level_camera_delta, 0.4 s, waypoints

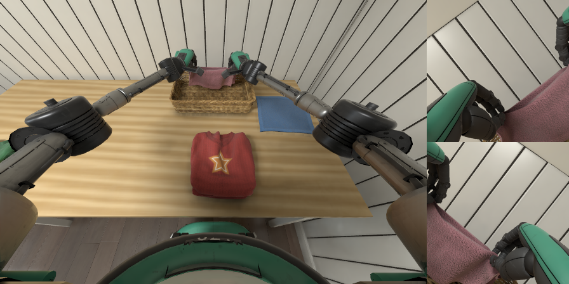R 86 361 682, -16 79 60, -17 -62 77, 0, tips 18 46 122, 19 62 127, 3 56 125, -12 51 121, -27 54 109. L -95 352 686, 14 78 60, -16 62 -77, 0, tips 18 -47 121, 21 -62 127, 4 -59 125, -13 -53 122, -28 -54 109. Base. Head 0 49. Camera 501, 0 82 57, 100 0 0

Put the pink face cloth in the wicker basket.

R500567446464500500500t502526485i501476491m501491496r500500500l500500500 L500568446463500500501t502476487i499523491m500509495r500499500l500500500 B500500500 E500500
